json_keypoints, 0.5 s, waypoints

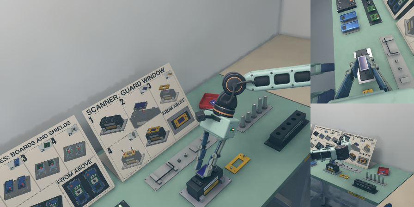R 475 76 108, -4 54 -84, 100 7 0, 29. Camera 27 461 793, 71 -41 -57, -59 -79 -16
{"arm": {"points": [479.1, 11.2, 208.5, 450.6, 74.4, 107.6, 499.2, 77.7, 107.6]}}

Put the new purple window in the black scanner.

{"arm": {"points": [477.7, 13.0, 200.8, 464.2, 76.1, 99.1, 484.2, 77.4, 99.3]}}
